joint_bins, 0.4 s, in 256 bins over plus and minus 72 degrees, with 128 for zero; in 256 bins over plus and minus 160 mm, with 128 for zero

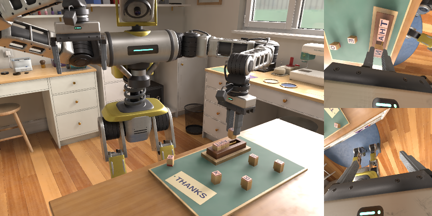R joints 132 63 -92 124 -54 107 -113, 289 -234 1162, 0 0 -100, 0 -100 0, 110. L joints 86 49 -87 109 -93 91 -21, 423 195 952, 0 0 -100, -99 -16 0, 21. Torso joints 419. Base. Camera 1034 -283 1314, -87 33 -36, 36 93 -1

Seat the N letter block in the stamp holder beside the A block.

128 128 128 128 128 128 128 255 126 127 127 129 125 126 133 0 128 128 128 128
